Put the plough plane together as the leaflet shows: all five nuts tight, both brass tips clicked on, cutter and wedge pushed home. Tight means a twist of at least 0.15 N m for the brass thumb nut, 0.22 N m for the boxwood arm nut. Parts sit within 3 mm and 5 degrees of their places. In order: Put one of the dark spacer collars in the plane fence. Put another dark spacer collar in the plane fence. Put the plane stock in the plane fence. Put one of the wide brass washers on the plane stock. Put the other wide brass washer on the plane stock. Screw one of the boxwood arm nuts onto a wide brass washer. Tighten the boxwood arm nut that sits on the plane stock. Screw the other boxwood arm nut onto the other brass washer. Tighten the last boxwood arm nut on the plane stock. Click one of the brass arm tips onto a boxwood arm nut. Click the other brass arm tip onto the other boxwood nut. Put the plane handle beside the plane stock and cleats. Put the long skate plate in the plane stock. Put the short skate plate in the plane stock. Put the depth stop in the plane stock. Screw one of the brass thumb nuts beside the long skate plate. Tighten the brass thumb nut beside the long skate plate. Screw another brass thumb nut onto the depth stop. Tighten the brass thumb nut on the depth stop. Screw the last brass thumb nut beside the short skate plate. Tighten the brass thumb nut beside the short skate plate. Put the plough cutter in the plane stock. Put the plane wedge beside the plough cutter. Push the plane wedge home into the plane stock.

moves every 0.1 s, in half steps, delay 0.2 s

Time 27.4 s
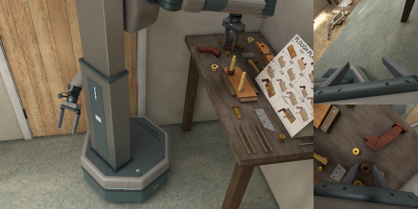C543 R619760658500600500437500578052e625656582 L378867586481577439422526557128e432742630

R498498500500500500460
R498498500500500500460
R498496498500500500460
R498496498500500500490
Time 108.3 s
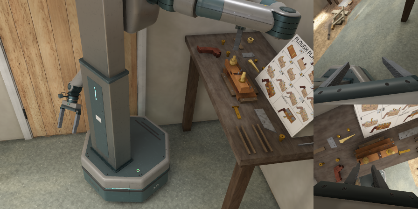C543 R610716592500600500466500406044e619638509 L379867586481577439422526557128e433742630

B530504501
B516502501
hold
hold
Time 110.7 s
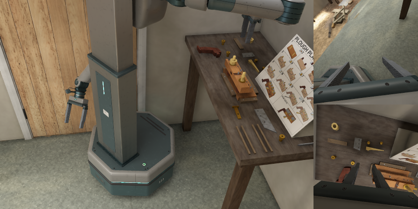C543 R630726627499600499528499404049e636641543 L387867597481577439422526556128e442742641

R553542613502414498500
R553542613502416498500
R551542613502416498500e495518620
R551542613502414498500e489520624
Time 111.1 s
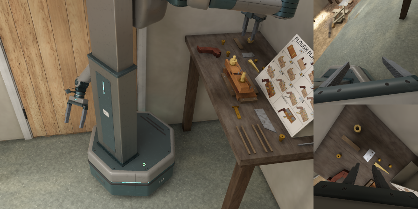C543 R640733646499600499570500429049e638645562 L387867597481577439421526556128e442742641

R553542613502414498500 Le496498500
R553542613502416498500
R551542609502418498500
R544538595502426498500
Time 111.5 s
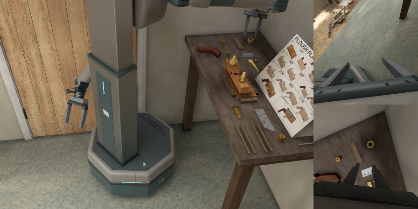C543 R649741665499600499596501471049e637649582 L387867597481577439422526556128e442742641

R536536577502438498500
R523532549502460498500
R513530526
R506522508
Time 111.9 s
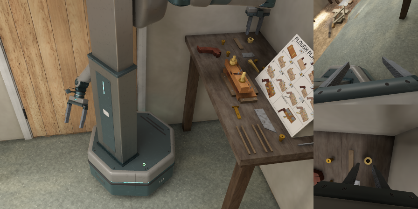C543 R656748680499600500599501511049e631654602 L387867597481577439422526556128e441742641

R502510502
hold
hold
hold
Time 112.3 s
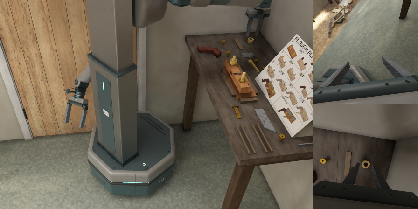C543 R657751682500600500599500517049e629657607 L387867597481577439422526556128e441742641

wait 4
R498508498
R498518498
R498534498
R498544500
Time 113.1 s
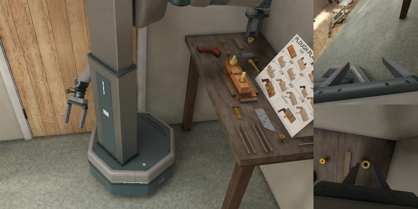C543 R657752682500600500599500516049e629658606 L387867597481577439422526556128e441742641

R498542500
R498532500
hold
hold
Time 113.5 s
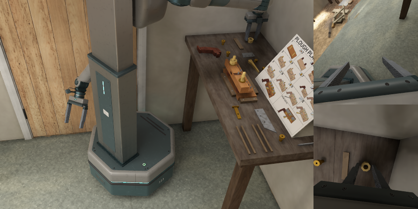C543 R657759682500600500599500516049e627662608 L387867597481577439422526556128e441742641

hold
R498498500500500500460
R498498500500500500460
R498498500500500500460
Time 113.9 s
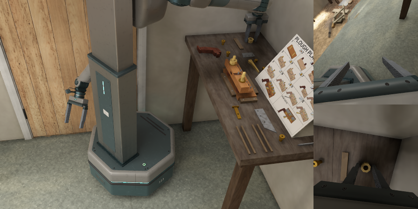C543 R657761682500600500599500516049e627663609 L387867597481577439422526556128e441742641

R498498498500500500490
R498496498500500500490
R498490498500500500490
R498478500
R498460500
R498444500
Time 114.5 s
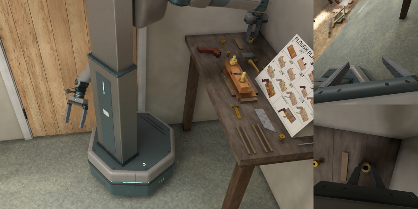C543 R657760682500600500599500516033e627663609 L387867597481577439422526556128e441742641

R498432498
R498430498
R498440498
R498456498
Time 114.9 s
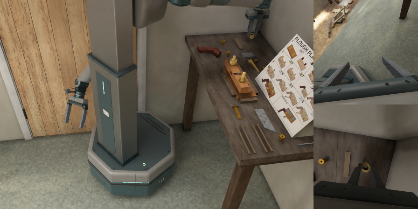C543 R657751682500600500599500516033e629658607 L387867597481577439422526556128e441742641

R498474500
hold
R498494500
hold
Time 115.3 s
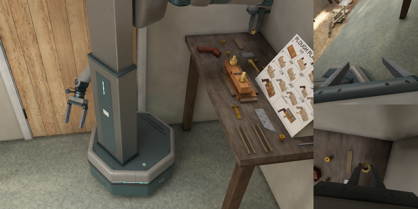C543 R657745682500600500599500516033e630654605 L387867597481577439422526556128e441742641

hold
hold
B496499500
B486496500
B471492500
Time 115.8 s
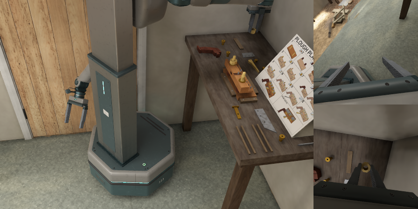C543 R657745682500600500599500516033e630654605 L387867597481577439422526556128e441742641

B458489500
B449487500
B446486500
B448486500
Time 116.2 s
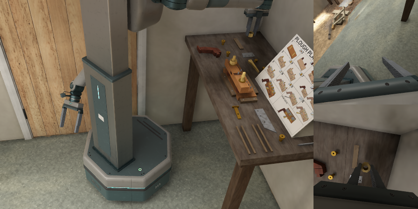C543 R650745670500600500599500516033e625653595 L379867585481577439422526556128e435742631

B455488499
B466491499
B481495500
hold
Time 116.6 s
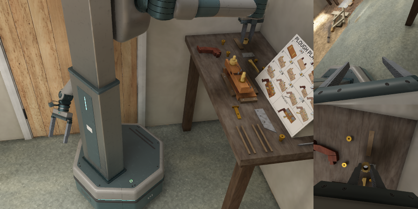C543 R639744650500600500599500516033e612654575 L368867565481577439422526557128e423742611

hold
hold
hold
hold
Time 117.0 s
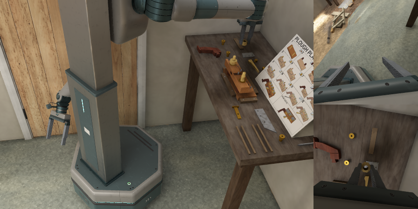C543 R637745649500600500599500516033e610654571 L367867563481577439422526556128e421742607

hold
hold
hold
hold
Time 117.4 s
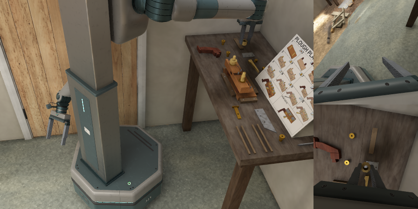C543 R637744648500600500599500516033e610654571 L366867563481577439422526557128e421742607

hold
hold
hold
hold
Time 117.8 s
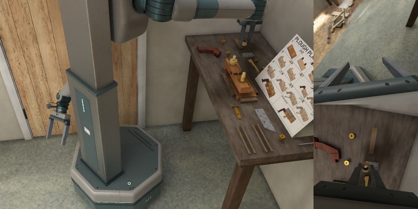C543 R637745648500600500599500516033e610654571 L366867563481577439422526556128e421742607

R496494492500494500500
R493486480500486500500
R489474460500470500500
R484462438500454500500
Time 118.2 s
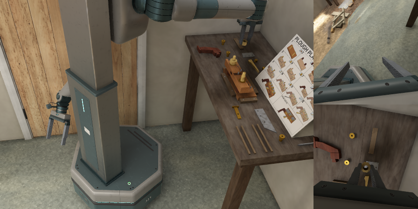C543 R637744648500600500598500518033e610654571 L366867563481577439422526556128e421742607

R480448416500436500500
R475440399500422502500
R471432389500412502500
R471430383498408502500
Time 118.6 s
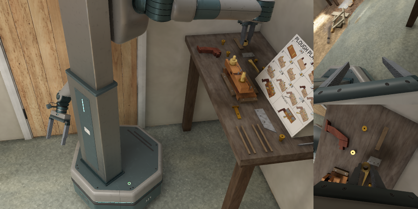C543 R635738638501600500590499544033e614650560 L366867563481577439422526557128e421742607

R469430381498406502500
R469434379498406502500
R469444375498404500500
R469454371498402500500e493470372
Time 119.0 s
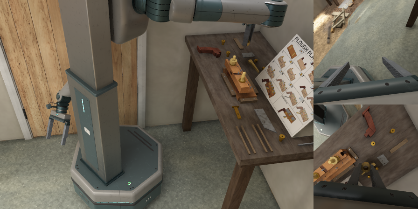C543 R630727618500600501555499584033e618643539 L366867563481577439422526557128e421742607

R467470367498402500500e485478370
R465482365498402502500e479484370
R465498365498404502500
R467508365498406502500
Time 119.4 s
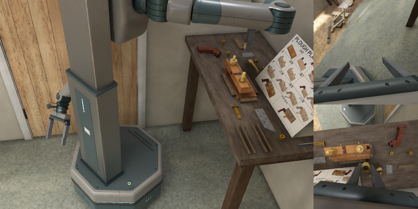C543 R625720597501600501502499600033e617638516 L366867563481577439422525556128e421742607

R467514367498408500500
R467516371498410500500
R469514383498418500500
R473512401498430500500
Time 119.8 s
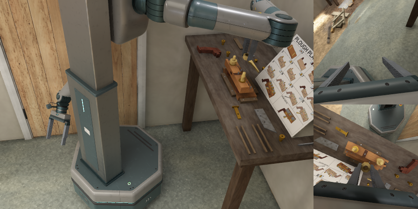C543 R620722575500600501450500587033e611637494 L366867563481577439422526557128e421742607

R480512430498450500500
R487512456500470500500
R493508480500484500500
R496504492
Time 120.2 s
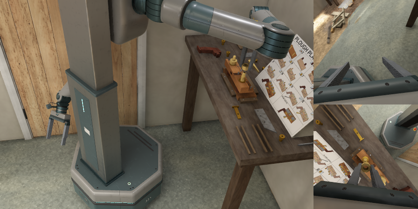C543 R616724559500600500421500562033e603638478 L366867563481577439422526557128e421742607

hold
hold
hold
hold
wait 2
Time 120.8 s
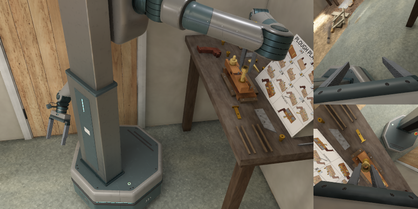C543 R615725557500600500419500558033e602638476 L366867563481577439422526557128e421742607

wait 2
R498502502
R498510502
R498518502
R498522500
R498524500
R498522500
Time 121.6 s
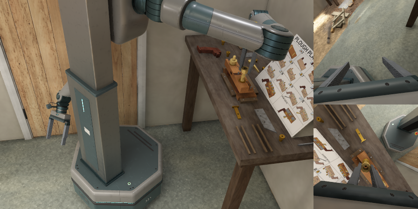C543 R615727558500600500418500558033e602639477 L366867563481577439422526557128e421742607

R498520500
R496520500
R496522500
R496524500500500500500
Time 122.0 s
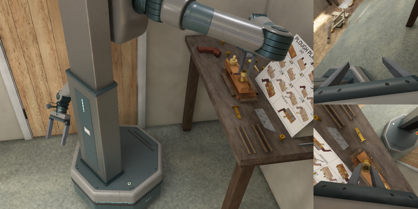C543 R616731558500600500419500558033e603640477 L366867563481577439422526557128e421742607

R498522500
R498518500
hold
hold
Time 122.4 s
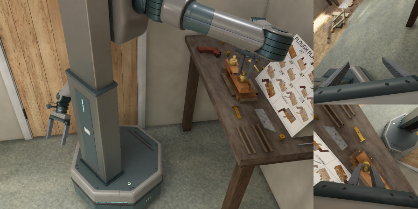C543 R615736558500600500419500558033e603641478 L366867563481577439422526557128e421742607

hold
R498502500500546500500e502496504
R498502500500594500500
R498502500500630500500
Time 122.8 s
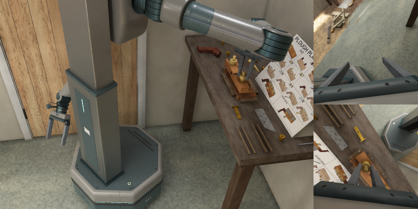C543 R615736558500600500419500559033e603641479 L366867563481577439422526557128e421742607

R498502500500642500500
R498502500500644500500
R498502502500646500500
R498502502500646500500e502496500
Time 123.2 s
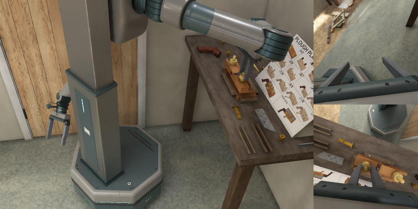C543 R615736558500600500476500597033e603641479 L366867563481577439422526557128e421741607

R498502502500648500500
R498502502500646500500
R498502502500646500500
R498502502500646500500
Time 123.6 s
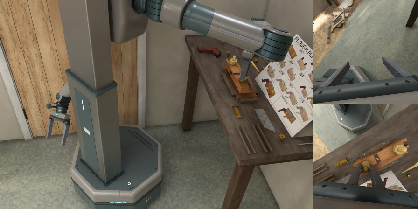C543 R615736557500600500556500583033e603641479 L366867563481577439422526557128e421742607

R498500502500648500500
R498500502500648500500
R498500502500646500500e500502500
R498500502500646500500
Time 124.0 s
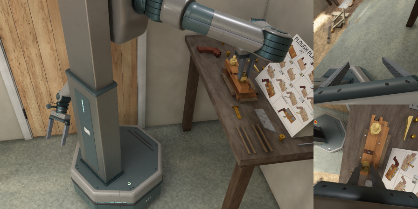C543 R615736557500600500599500514033e603642478 L366867563481577439422526557128e421742607

R498500502500646500500
R500500502500648500500
R500500502500648500500e502498502
R500500502500646500500
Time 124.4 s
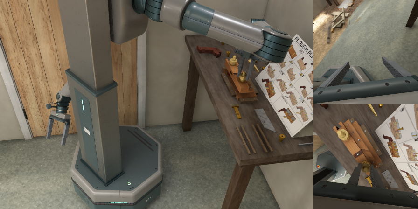C543 R615736557500600500577500436033e603642478 L366867563481577439422526557128e421741607

R500500502500646500500
R500500502500646500500
R500500502500648500500
R500500500500648500500
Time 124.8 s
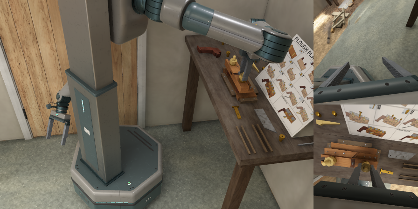C543 R615737558500600500504500400033e603642478 L366867563481577439422526557128e421742607

R500500500500646500500
R500498500500646500500e500500500
R500498500500640500500
R498498500500606500500
